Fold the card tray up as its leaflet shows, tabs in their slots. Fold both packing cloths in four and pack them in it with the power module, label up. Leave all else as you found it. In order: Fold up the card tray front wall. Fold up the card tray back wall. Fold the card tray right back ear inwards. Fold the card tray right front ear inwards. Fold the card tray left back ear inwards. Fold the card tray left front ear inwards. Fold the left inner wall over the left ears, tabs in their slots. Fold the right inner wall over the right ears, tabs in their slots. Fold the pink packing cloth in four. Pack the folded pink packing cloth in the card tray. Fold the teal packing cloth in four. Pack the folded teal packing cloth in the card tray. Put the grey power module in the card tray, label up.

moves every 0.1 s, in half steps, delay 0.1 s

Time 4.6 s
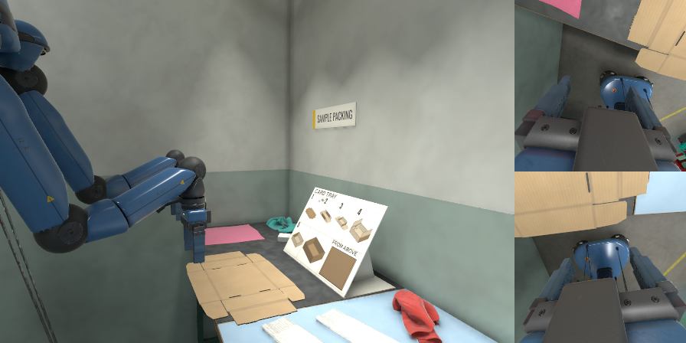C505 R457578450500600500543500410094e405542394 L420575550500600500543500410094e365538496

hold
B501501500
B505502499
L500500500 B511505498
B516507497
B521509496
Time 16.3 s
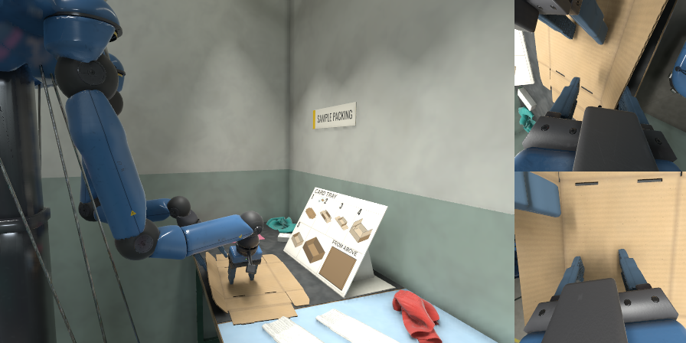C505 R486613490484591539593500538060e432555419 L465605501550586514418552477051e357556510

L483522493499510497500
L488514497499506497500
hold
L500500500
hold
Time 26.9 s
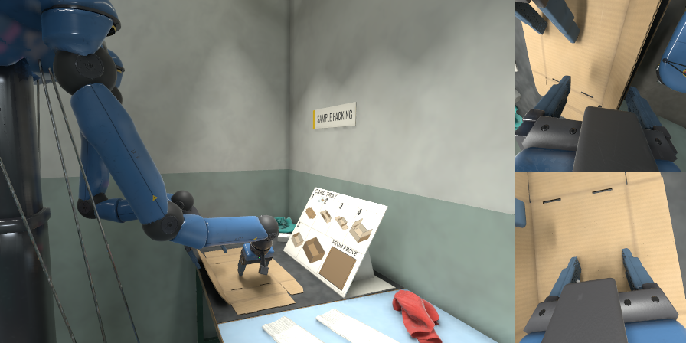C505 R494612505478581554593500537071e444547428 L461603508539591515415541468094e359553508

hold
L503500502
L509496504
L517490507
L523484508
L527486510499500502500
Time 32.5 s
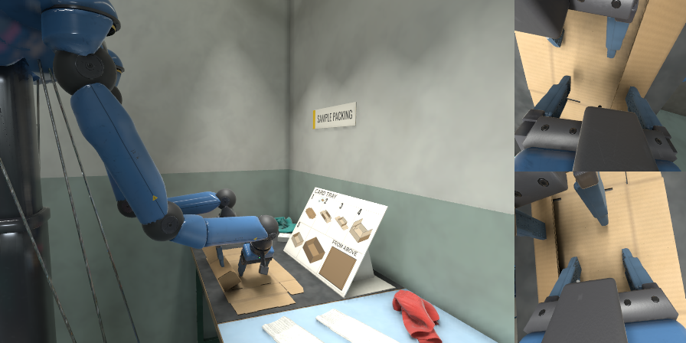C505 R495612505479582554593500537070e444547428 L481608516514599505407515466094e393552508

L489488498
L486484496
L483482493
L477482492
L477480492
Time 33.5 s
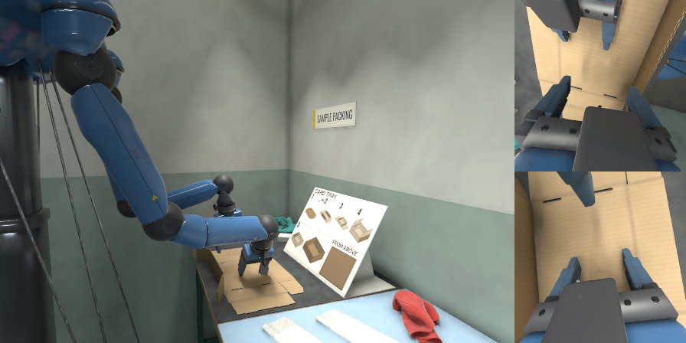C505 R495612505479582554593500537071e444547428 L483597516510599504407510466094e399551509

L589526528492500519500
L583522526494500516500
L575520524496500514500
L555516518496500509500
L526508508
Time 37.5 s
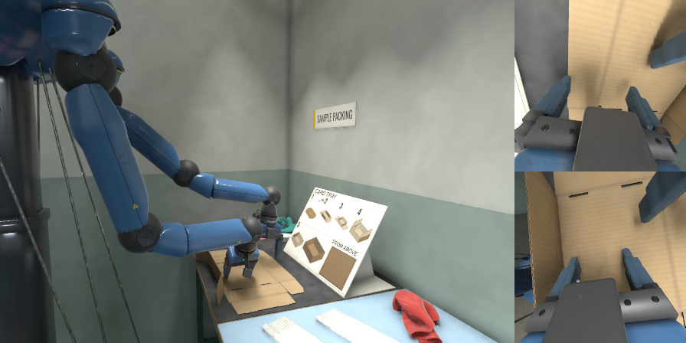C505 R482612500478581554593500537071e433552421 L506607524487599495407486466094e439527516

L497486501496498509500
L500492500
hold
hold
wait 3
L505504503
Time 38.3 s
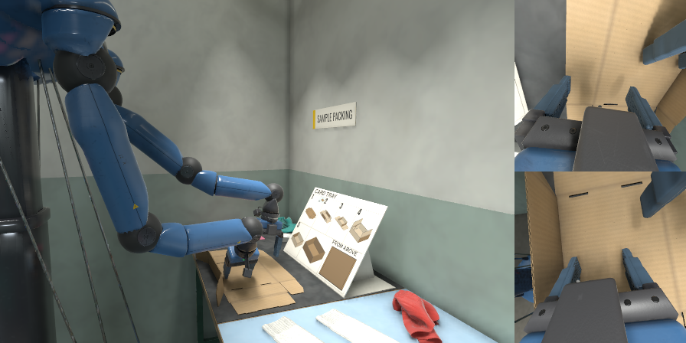C505 R482612500478581554593500537071e433552421 L506605524483598494408482465094e440525517

hold
hold
hold
L509514504503500495500
L517526507505500489500
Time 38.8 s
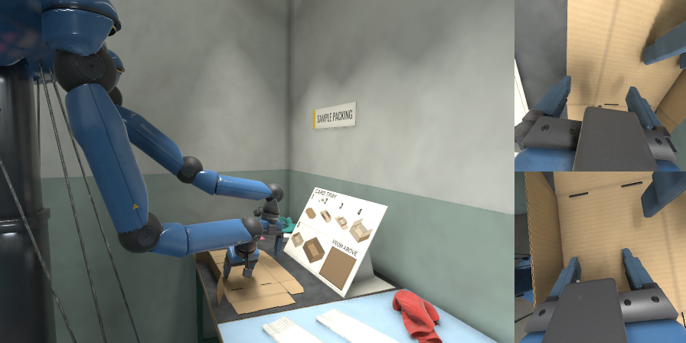C505 R482612500478581554593500537071e433552421 L507607524485599495408484465094e441524517

L520532506506502484500
L517530507506500484500
L511524505503500492500
L508516503
L503514502
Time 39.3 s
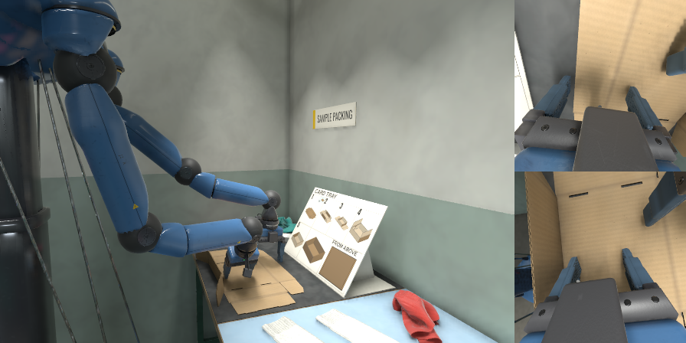C505 R482612500478581554593500537071e433552421 L510613525494600498406494465094e440526516

L500516500
L502510501
hold
hold
L502508501499500502497
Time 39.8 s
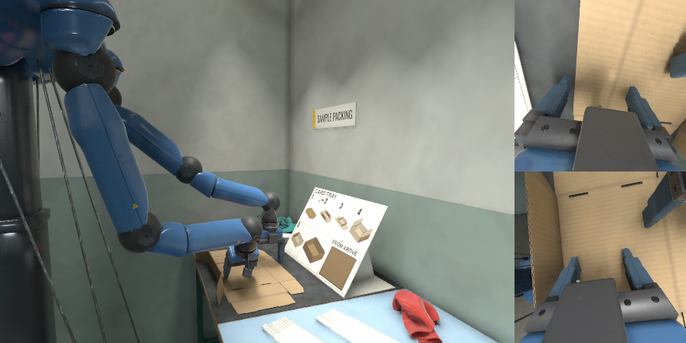C505 R482612500478581554593500537071e433552421 L510614525495600498406495465093e441525516

hold
hold
L502508501499500502496
hold
L500506500499500504497
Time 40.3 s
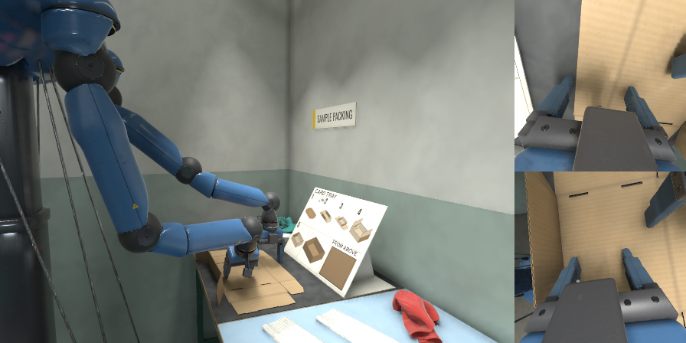C505 R482612500478581554593500537071e433552421 L510614526496600498406495465089e440525516

hold
L498506499499500502497
hold
L497506501498500503497
hold
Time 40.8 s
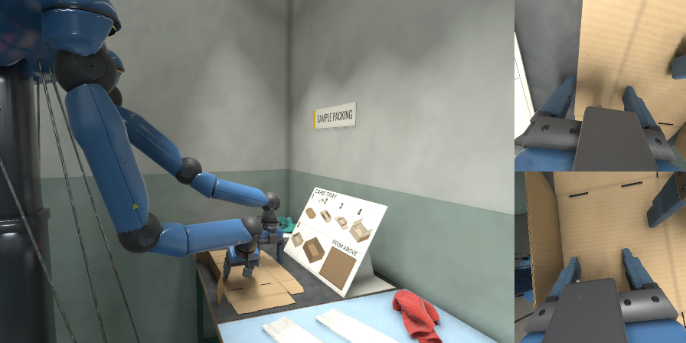C505 R482612500478581554593500537071e433552421 L510614526495600498406495465079e441525516

L497506501499500504497
hold
L496506499499500502497
hold
L496506499498500503497
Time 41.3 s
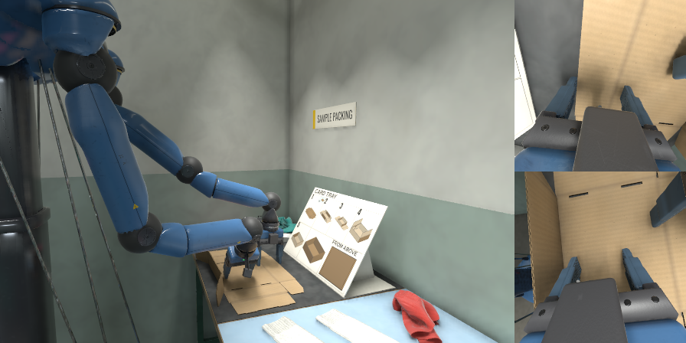C505 R482612500478581554593500537071e433552421 L511614526496600498406496465074e440525516

hold
L494506498499500504497
hold
hold
L492506497498500503497
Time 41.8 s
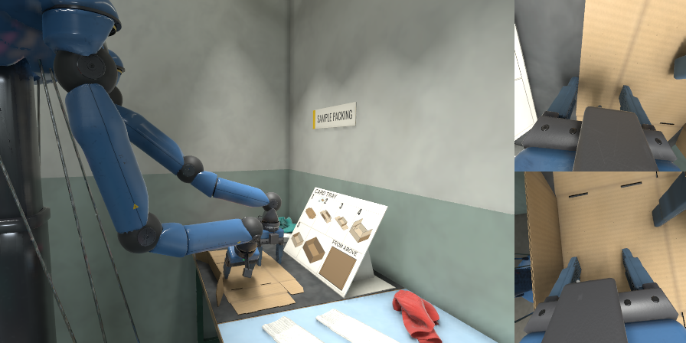C505 R482612500478581554593500537071e433552421 L511614526496600499406495465070e441524517

hold
hold
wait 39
L492502497
L492500497
L492498497
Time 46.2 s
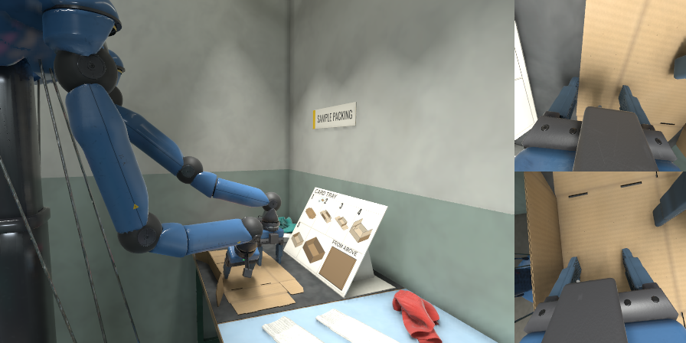C505 R482612500478581554593500537071e433552421 L511614526496600498406496465068e441524517

L492494497
L492492497498500506500
L492490497497500508500
L491488496496500509500
L491486496495500511500
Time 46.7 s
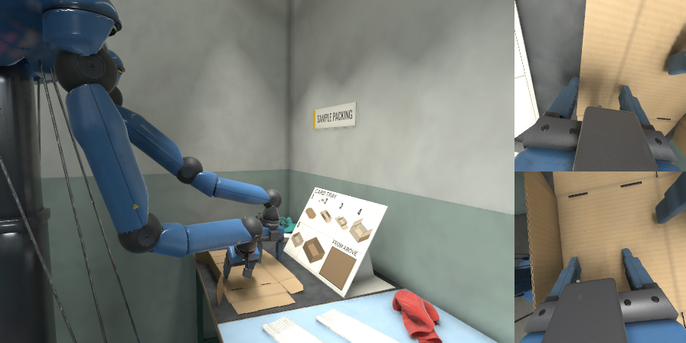C505 R482612500478581554593500537071e433552421 L511611526493600497407493465069e441524517

L489484495497500512500
L491484496497500512497
L494482498495500511500
L496482499494500513500
L496482499494500513497
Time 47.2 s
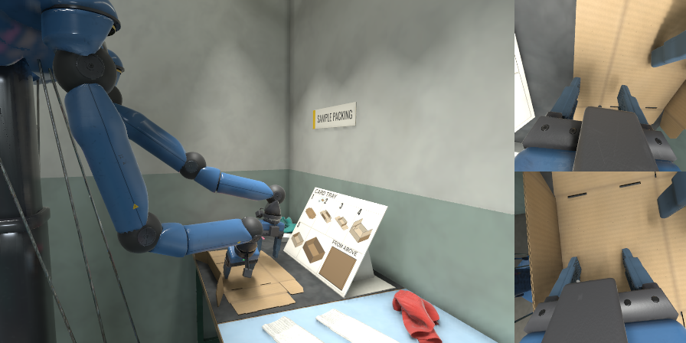C505 R482612500478581554593500537071e433552421 L508606525482598494408481466064e445519518

L494482498494500513500
L496490499497500508497
hold
L502502501499500502497
L502502501
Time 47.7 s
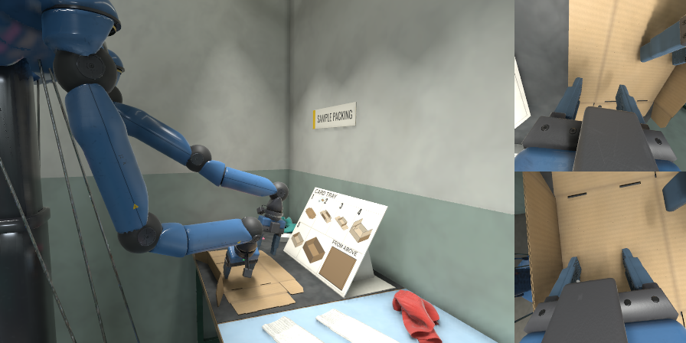C505 R482612500478581554593500537071e433552421 L507603524477597491409475466055e449513519

L502502501500500500497
hold
L503502502500500500497
hold
L503502502500500500497
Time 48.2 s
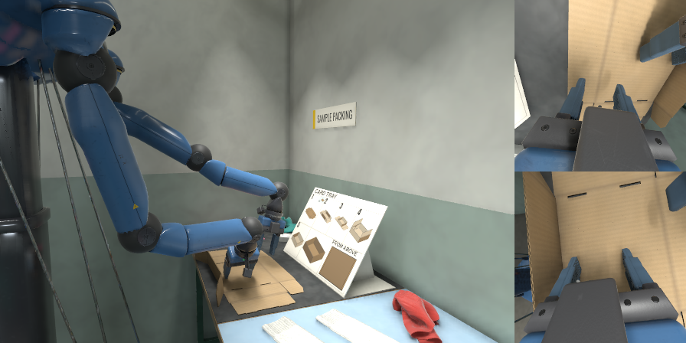C505 R482612500478581554593500537071e433552421 L507603524477597491409475466049e449514519

hold
L502502501500500500497
hold
L502502501499500502497
hold
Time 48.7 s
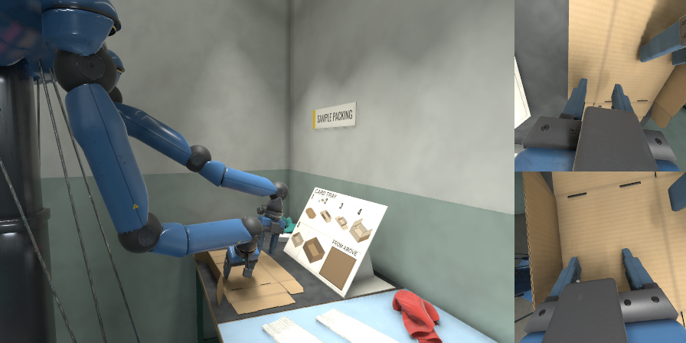C505 R482612500478581554593500537071e433552421 L507603524477597491409475466040e448515518

L503502502500500500497
hold
L502502501500500500497
hold
L502504501500500500497
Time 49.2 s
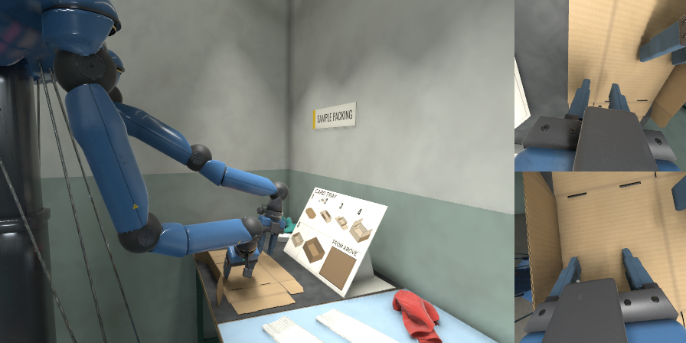C505 R482612500478581554593500537071e433552421 L507603524477597491409475466034e449514518

L503502502
L503502502500500500497
hold
L502502501500500500497
hold
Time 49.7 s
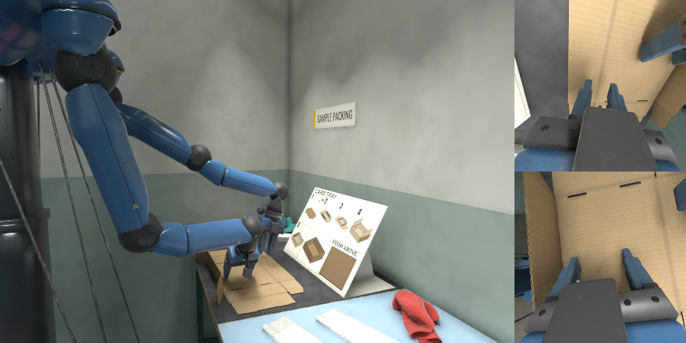C505 R483612500478581554593500537071e433552421 L507603524477597491409476466025e448515518

L502502501501500503497
hold
L503502502500500500497
hold
L502502501500500500497
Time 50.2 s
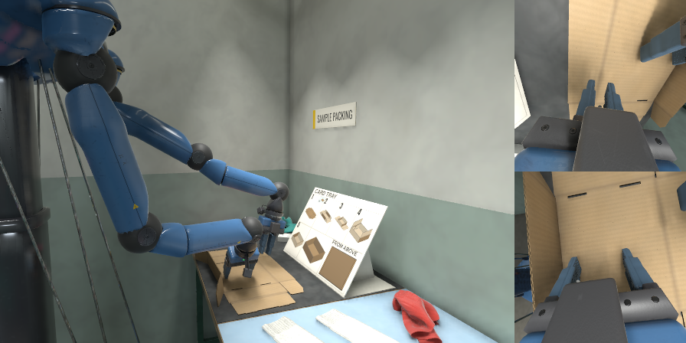C505 R483612500478581554593500537071e433552421 L507604524476597492409475466019e449513518

hold
R500518500498500499493 L502502501500500500524
R500512500 L498496506499500497500
R502504501498500499493 L493488510502500494500
R502498501 L488484511503500492500
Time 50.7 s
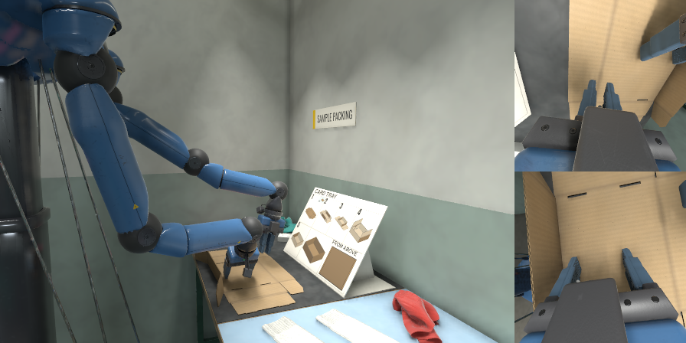C505 R483612500478582553593500537064e433552421 L506602525479597492409478466026e443522518

R502490501500500500496 L486482510503500492500
R502482501500500500493 L483478511503500492510
R503472502 L478470514506500487500
R502464501497500498493 L467464521507500483506
R497464501488500492493 L447472532507500483500
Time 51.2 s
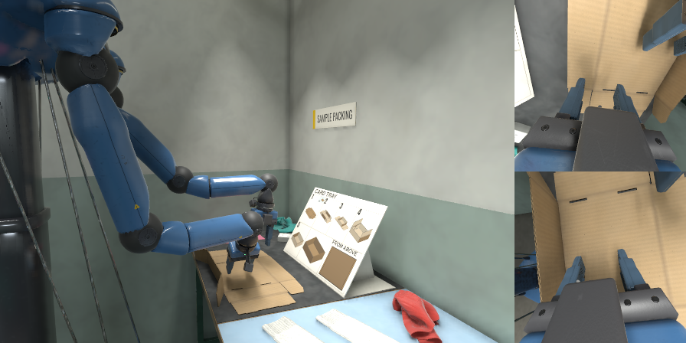C505 R484606501479583552593500537056e433552421 L501595529490599497407490465056e428536517

R492468502477502487500 L431484543506500484505
R490468501474504485497 L425490548506500484500
R491466499474504485495 L425490548506500484506
R489466498474504485500 L424490546507500486500
R487468498474504485500 L424490546507500486505
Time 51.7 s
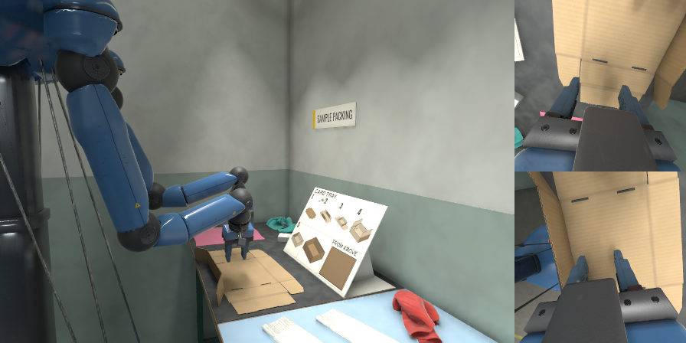C505 R481597501493594532594496535045e431551424 L481591542506600502407507465067e403549516

R470482495477502487500 L426488547504500486500
R453496491478502490497 L426488547504500486506
R446504488479500491500 L426488547507500486500
R445502490481500489500 L427488545508500484505
R446500491481500489500 L427488545506500484500
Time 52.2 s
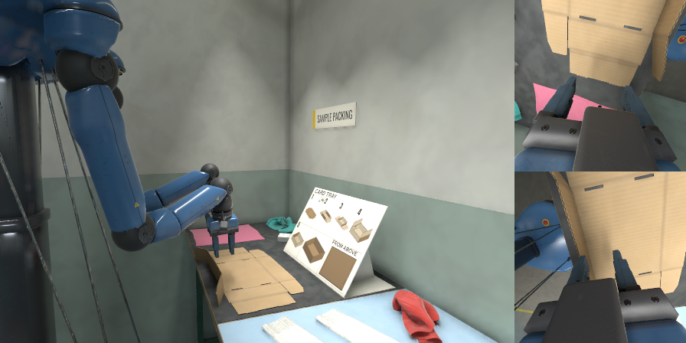C505 R471595499503599514594493534042e427552425 L462587554519598507408521466083e386554513

R452506490482500491496 L426488547506500484506
R473516494489500495500 L426488547507500486500
R493526500 L427488545507500486505
R503532502 L427488545507500486500
R504532501500500500497 L434490542506498487500
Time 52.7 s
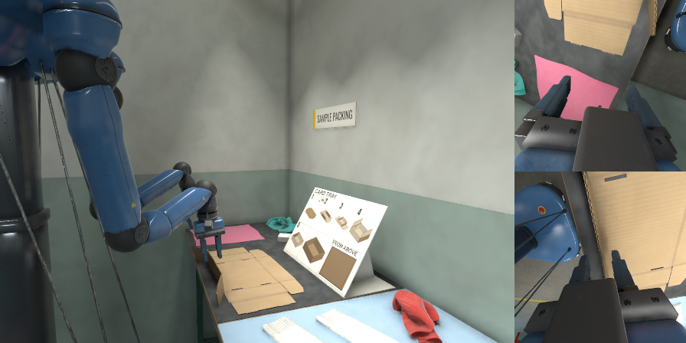C505 R463600497508600503593491535038e423553424 L439583568536593513413538468094e370554502

R503530499 L463494523503498492500
R502528501 L489498505501500498500
R502516501
R502504501
hold
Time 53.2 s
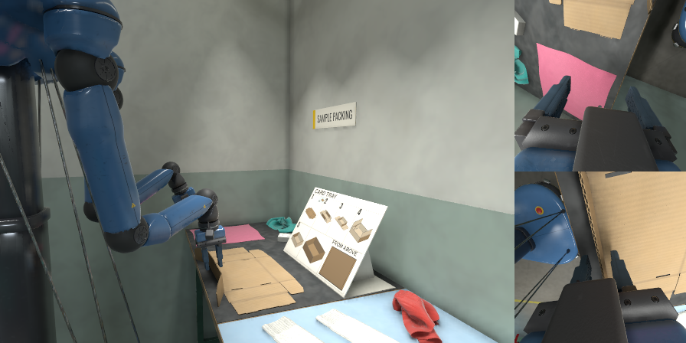C505 R463606497509600503593491535035e423553424 L434583571539591514415541468094e369554499

hold
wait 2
R499498497 L497498501
R498498496
hold
hold
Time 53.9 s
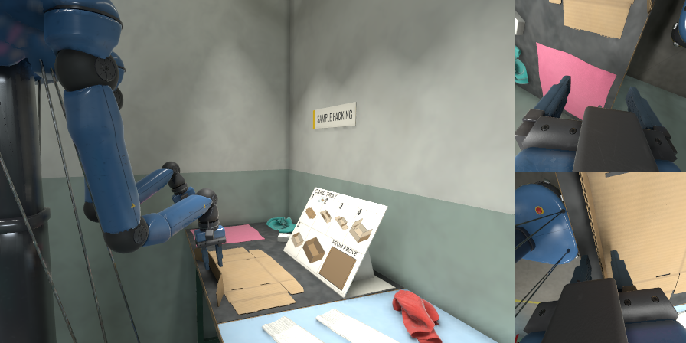C505 R463605497509600503593491535035e423553424 L434582571539591515415541468094e369554499

hold
R501500498500500500493
hold
R500500500500500500493
hold
R500498500500500500493
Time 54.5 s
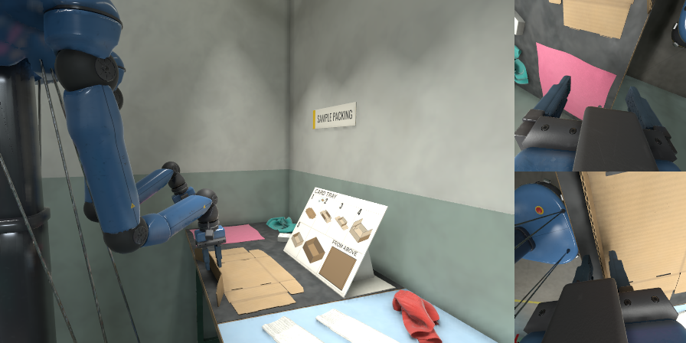C505 R463606497509600503593491535028e423553424 L434582571539591515415541468094e369554499

hold
R500500500
R500500500500500500493
hold
R500500500500500500493
hold
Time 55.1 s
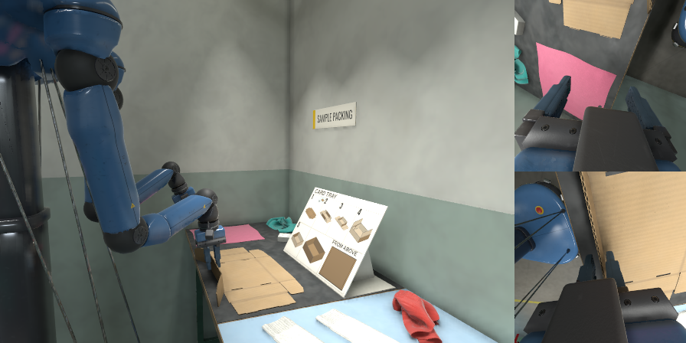C505 R463605497509600503593491535015e423553424 L434582571539591515415541468094e369554499

R500500500500500500494
hold
R498500499500500500497
hold
hold
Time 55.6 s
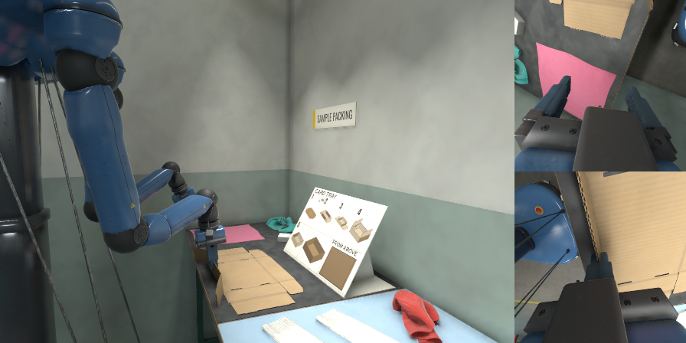C505 R463605497509600503593491535002e423553424 L434582571539591515415541468094e369554499

hold
R500500500499500502497
hold
hold
R500488500503500495500
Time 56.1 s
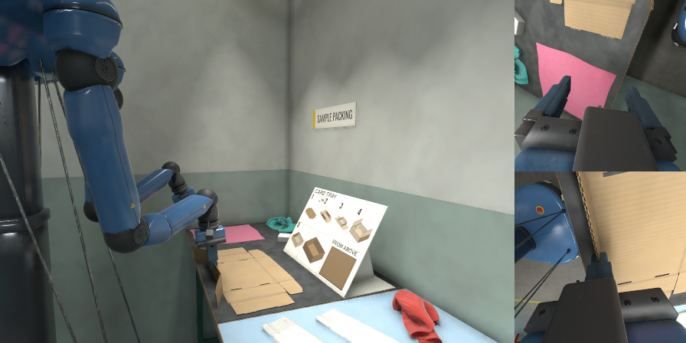C505 R463605497508600503593491535002e423553424 L434582571539591515415541468094e369554499

R502474501505500489500
R503466502504500486500 L498498499
R502468501503502488500
R493480507503510492500
R486494514501520498500
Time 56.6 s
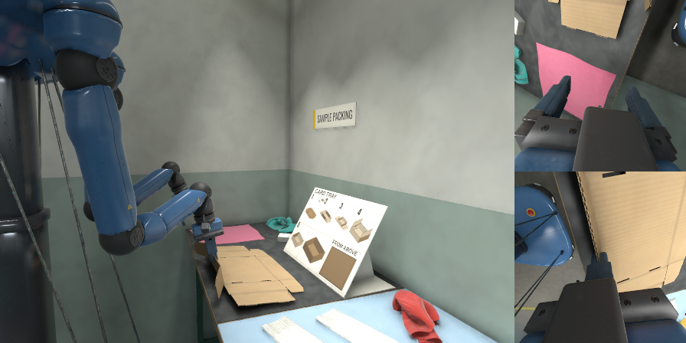C505 R463598498518598506593481531002e421553422 L434582571539591515415541468094e369554499

R483498518500524500500
R481500518500524500500
R481500518500524500500
R483498518500524500500
R485498519500526500500
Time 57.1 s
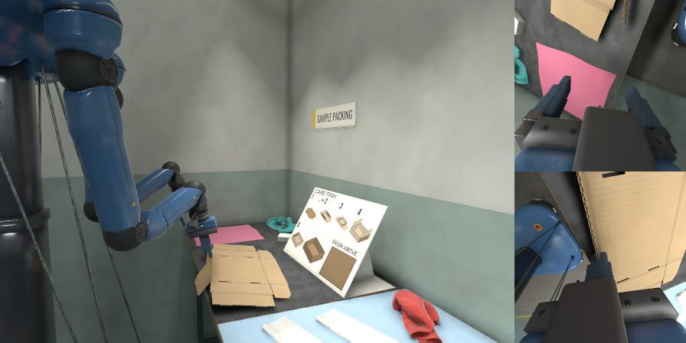C505 R458598503519598501598481509002e422552427 L434582571539591515415541468094e369554499

R487500520500526500500
R488500521502526501500
R488500521502528501500
R490500522500530500500
R493500522500530500500
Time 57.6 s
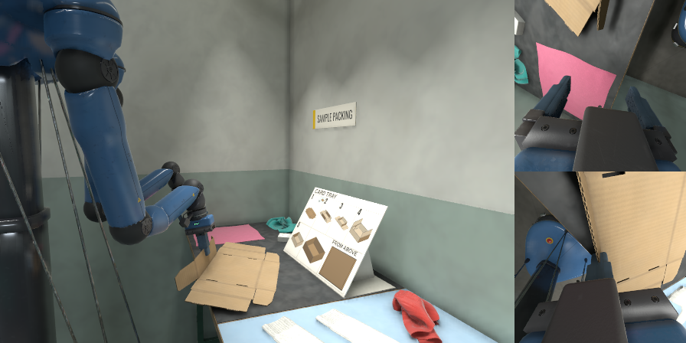C505 R455599509519598496596481482002e423550434 L434582571539591515415541468094e369554499

R496498521500530500500
R497498522500530500500
R499498523502530501500
R502498523502532501500
R504500522500534500500
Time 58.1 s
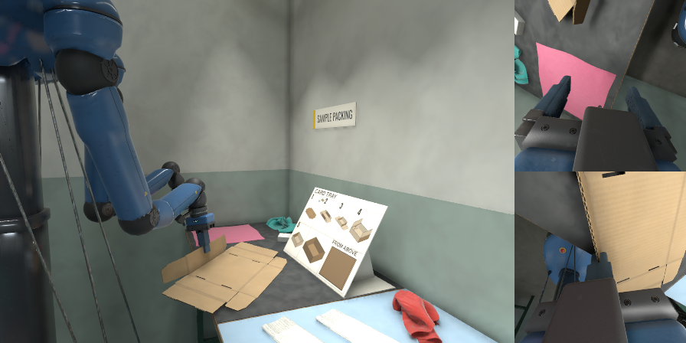C505 R454598515516598491587481454002e424547443 L434582571539591515415541468094e369554499

R507500522500534500500
R509498523500534500500
R510498521500536500500
R514500519500536500500
R515500517500536500500
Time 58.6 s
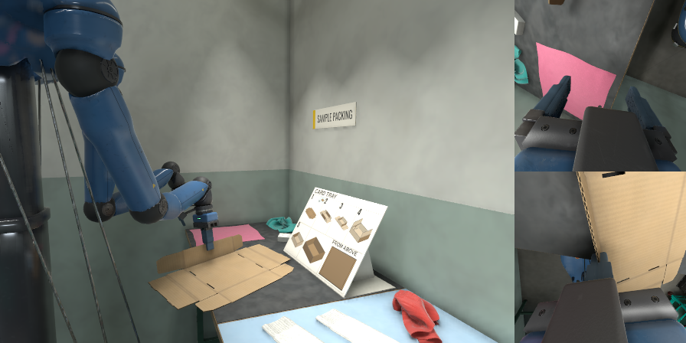C505 R457599521512598485566481427002e428541452 L434582571539591515415541468094e369554499

R514498514500530500500
R512498511501522498500
R512498508501518498500
R510498507500518500500
R510500507500518500500
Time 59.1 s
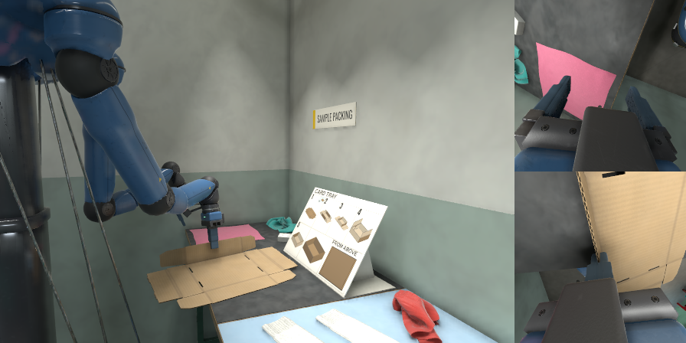C505 R461598524509598483547481414002e431538458 L434582571539591515415541468094e369554499

R513500506500518500500
R513498506500520500500
R513498506500520500500
R514498504500520500500
R512500503500518500500
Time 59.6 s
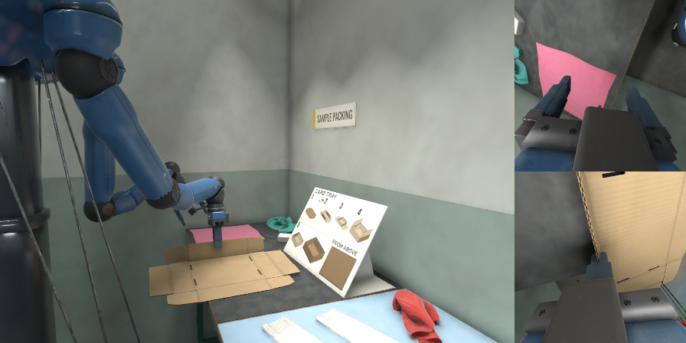C505 R464598525506598481530481407002e434534461 L434582571539591515415541468094e369554499

R514500504500518500500
R515498503500520500500
R513498502500520500500
R515498503500518500500
R516500501500518500500
